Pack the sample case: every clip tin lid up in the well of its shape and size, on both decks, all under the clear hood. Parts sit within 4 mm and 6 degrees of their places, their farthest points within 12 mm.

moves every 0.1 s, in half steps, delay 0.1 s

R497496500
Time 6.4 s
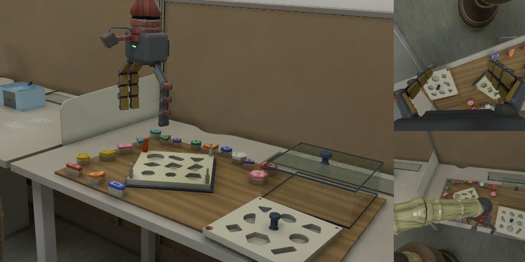C518 R476568483500600500441500581132e387444477

B502497500
B508489500
R500498500 B516477500
B523466500
B529457500
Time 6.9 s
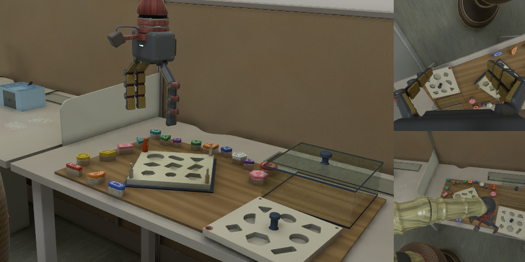C518 R482567482501600500441501581132e393444475

B534450500
B537447500
B537447500
B535449500
B531454500
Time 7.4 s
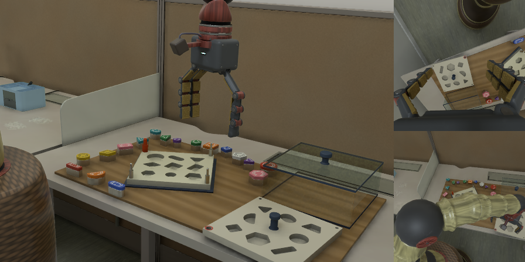C518 R513568471500600500441500581132e421444465

B526463500
B519473500
B511484500
hold
hold
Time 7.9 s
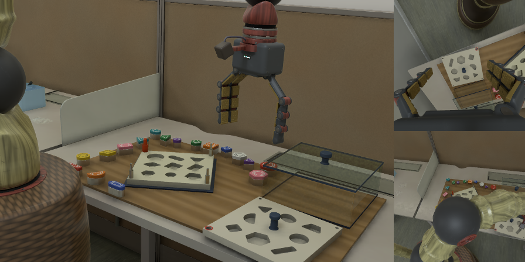C518 R530568465500600500441500581132e440443458

hold
hold
hold
R501498504500500500460
R499494513500498500460
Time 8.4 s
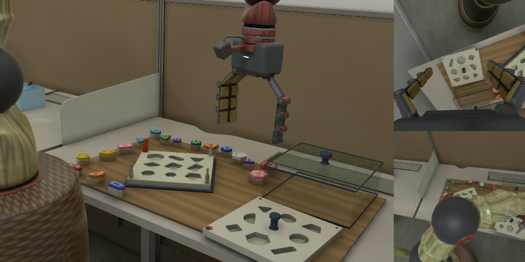C518 R530568465500600500441500581132e441444458

R503494532500496500460
R511496551500494500500
R517498566500492500460
R520498574500490500460
R521496578502488499460
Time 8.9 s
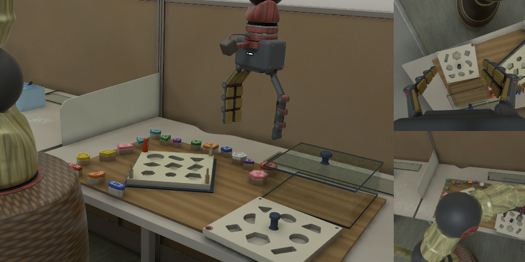C518 R534568478499600500436500577106e445445462

R519496579502490499460
R519496579502490499467
R519498579502490499500
R519498579502490499500
R518496578502488499500
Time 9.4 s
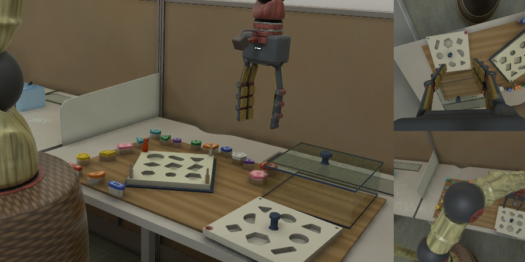C518 R539568497500600500430500572065e450448469

R520496577502488499500
R521496578502490499500
R521498578502490499500
R519498579500490500500
R520498577502490499500
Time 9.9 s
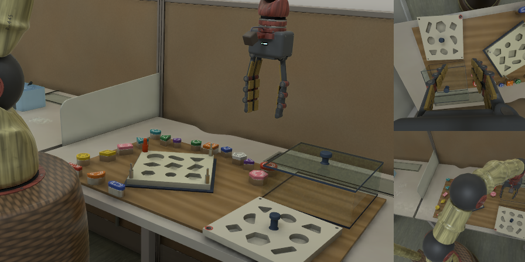C518 R544568518500600500423500564064e457452478

R520500577502490499500
R520508577502490499500
R521520578502488499500
R523534577502488499500
R521544578502490499500
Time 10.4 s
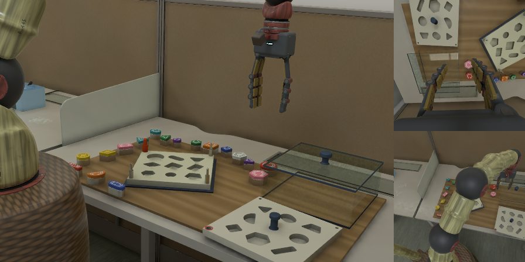C518 R551572540500600499417500556064e467462491

R520554577502490499500
R520564577502490499500
R522572575502490499500
R522578575502490499500
R522580575502490499500
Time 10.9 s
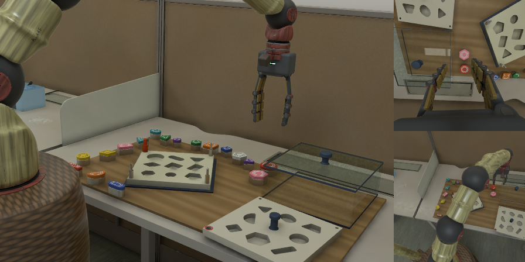C518 R556587559500600499413500549064e475475503

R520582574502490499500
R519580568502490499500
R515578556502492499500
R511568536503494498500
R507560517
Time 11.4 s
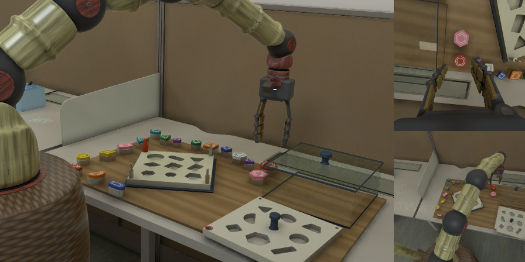C518 R561610578500600499409500541064e484500518

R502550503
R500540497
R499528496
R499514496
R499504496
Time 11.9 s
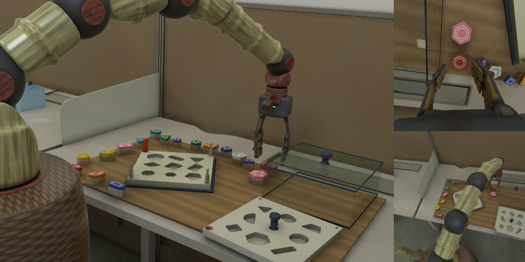C518 R561620579500600500409500541064e486505519

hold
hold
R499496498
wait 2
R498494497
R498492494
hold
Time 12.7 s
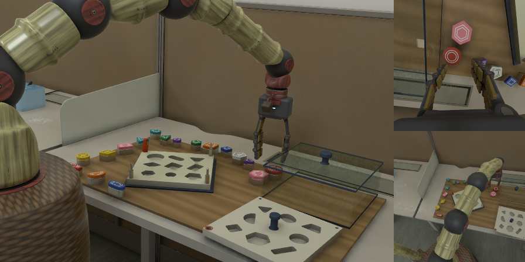C518 R561621579500600500409500541064e486506519

hold
hold
R499486498500502500500
R499474496500508500500
R500458493500518500500
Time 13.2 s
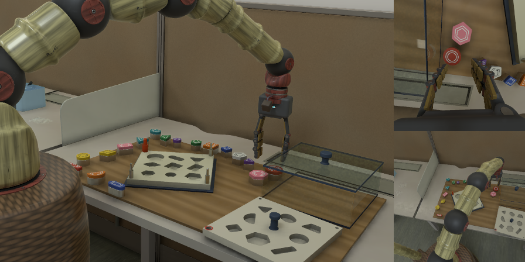C518 R561619578500600500409500542064e486505519

R500450490500528500500
R501448492500534500500
R501454492500536500500
R500472490500536500500
R500486490500536500500
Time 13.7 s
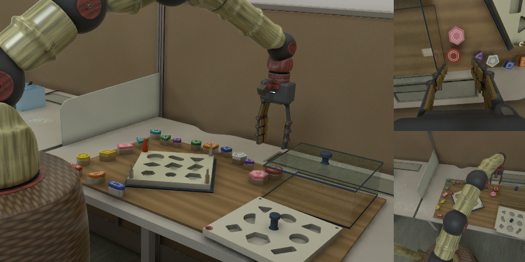C518 R562608577501600500424501565064e484499517

R500496490500536500500
R503496490500536500500
R502496489501538502500
R500496490501538502500
R500496490500536500500
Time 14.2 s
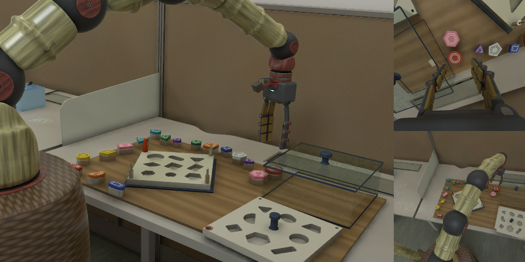C518 R562607575500600500449500586064e485498516

R500496490500536500500
R500496490500536500500
R502496489500536500500
R502496489500536500500
R502496489502536499500
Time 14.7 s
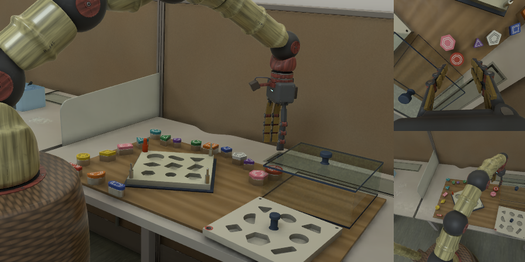C518 R563607573500600500480500598064e485497515

R500498490502536499500
R501498492500536500500
R501504492500532500500
R500512493500526500500
R498526494500516500500
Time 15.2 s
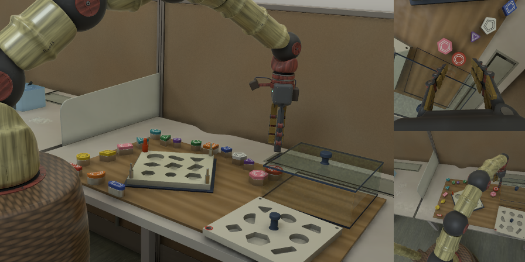C518 R563608571500600500511500599064e485497514

R499538496
R498546497
R498544497
R499532498
R498520497
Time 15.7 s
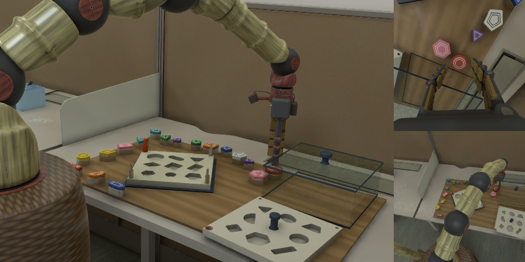C518 R563619571500600500515500599064e487502515

R500506497
hold
hold
hold
R499506498
R499514498
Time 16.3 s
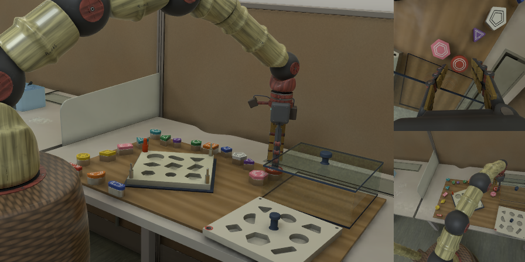C518 R564621571500600500515500599064e488504515

R498522497
R498522497
R498518497
R498510497500502500483
R499504498
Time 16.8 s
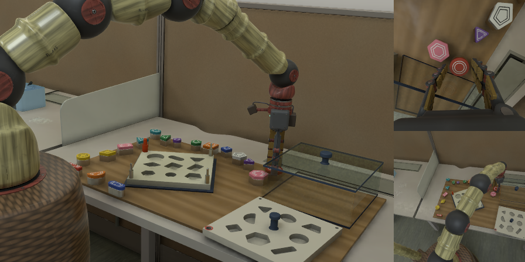C518 R564627571500600500515500599064e489507516

hold
hold
R499498496
hold
hold
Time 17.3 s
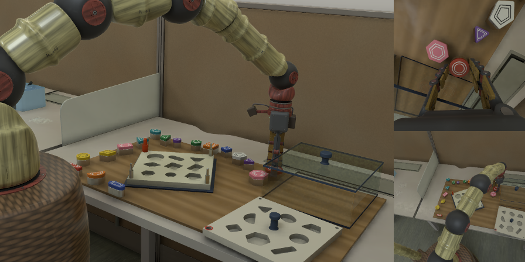C518 R564628571500600500516500599052e489508516

hold
R498498497500500500494
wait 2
R499488498
R499476498
R499460498
R496452498
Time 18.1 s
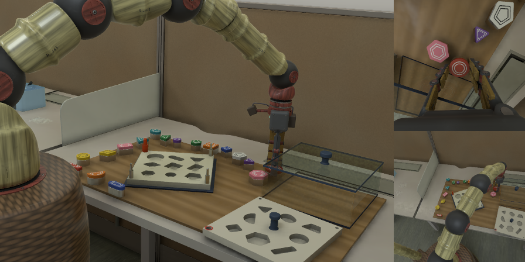C518 R563627571500600500516500599052e488507516

R483454500
R465464505500498500500
R433478513
R408490519500498500500
R391496523500496500500
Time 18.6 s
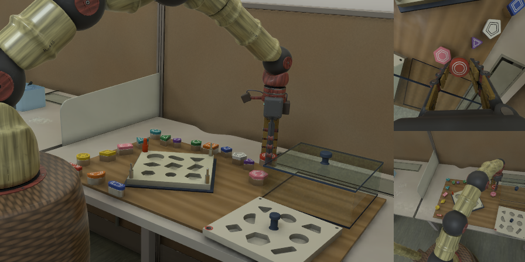C518 R556618572500600500515500599052e483497515

R387496524
R387496524500496503500
R387496524
R387496524501496502500
R387496524
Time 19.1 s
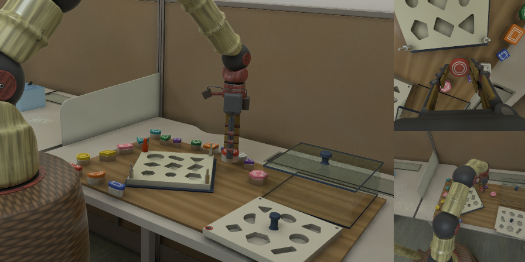C518 R528618579501600500512500599052e468485519

R387496524501496502500
R386496522
R386496522500498503500
R387496524498498501500
R389498523498496501500
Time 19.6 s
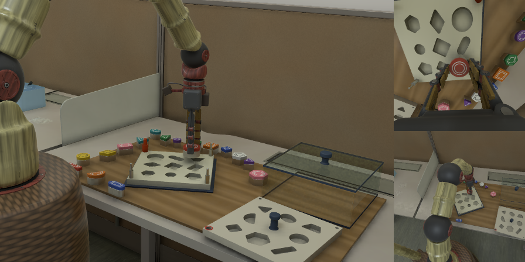C518 R498618586501600500510500600052e453477522

R396498522501496502500
R413504515
R436510511
R467512506
R487508502
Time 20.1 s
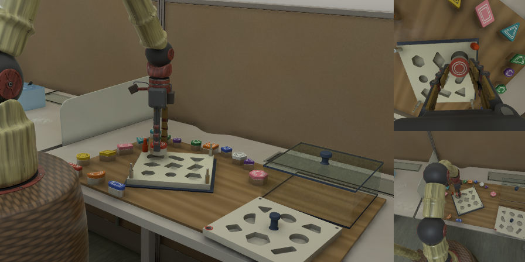C518 R474620591500600500508500600052e441475525

hold
R499498496
hold
hold
hold
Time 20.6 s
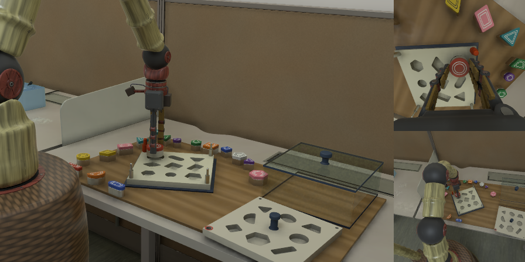C518 R472621591500600500508500600052e440476526

R502500496
R504504495
R502508496
R500506497
R499506498
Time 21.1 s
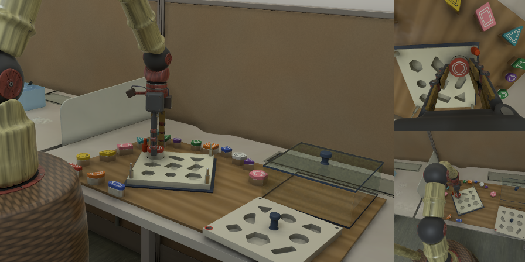C518 R472623591500600500508500600052e441477527

R500506497
R500506497
R500506497502500499510
R499504498
hold
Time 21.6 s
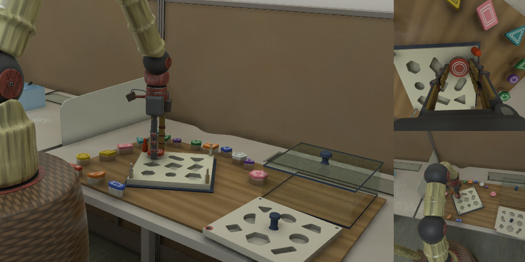C518 R473626591500600500508500600052e441478528

hold
hold
hold
hold
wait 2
R500488497
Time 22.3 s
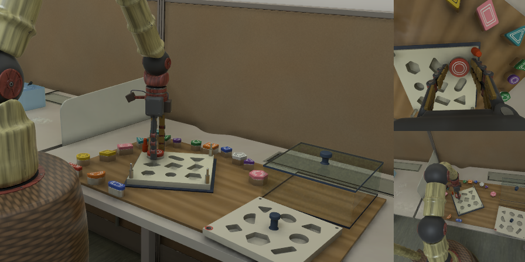C518 R473626591500600500508500600062e441478528

R500476497
R500458497
R498448497500500500491
R495448503
R492454516498502501500
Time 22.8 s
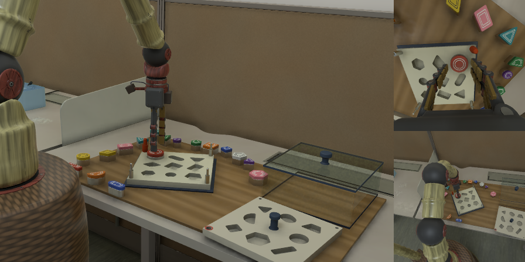C518 R472618591500600500508499600062e440474525

R484470536498504501500
R477484553500506500500
R469496564500508500500
R466494570500508500500
R465496571500508500500
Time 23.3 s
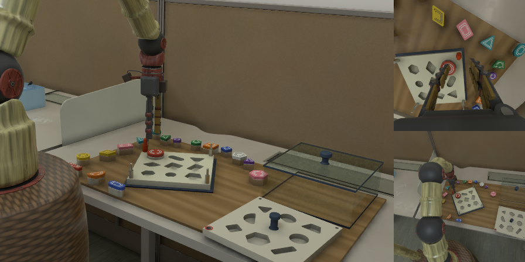C518 R467613604500600499513501599053e437475528

R465498571503508500500
R468508569503508500500
R469518564503506500500
R478528548502506499500
R483530532
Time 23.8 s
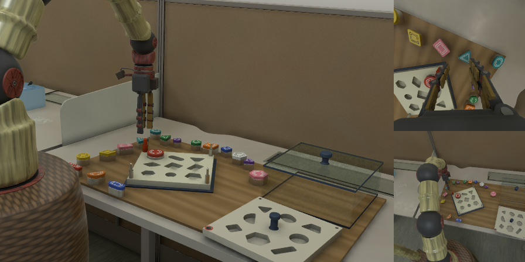C518 R459616622500600500519500598053e433484539

R492526513
R497516502
R500506497
R500500497
hold
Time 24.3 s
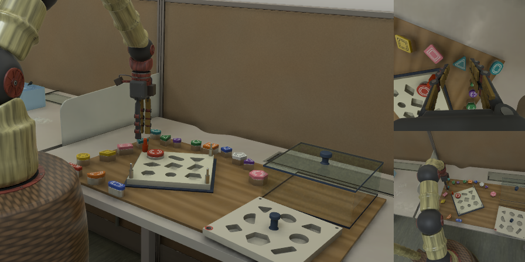C518 R457621625501600500520500598053e432489543

hold
R498504497
R498514497501500502500
R499522496
R500520497
R499516496
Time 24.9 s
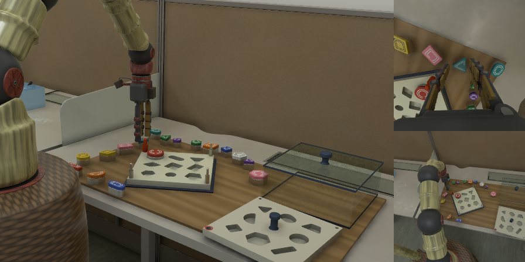C518 R457625625500600500520500598053e433492545

R498510497500502500481
R499504498
R500500497
R500498497
hold
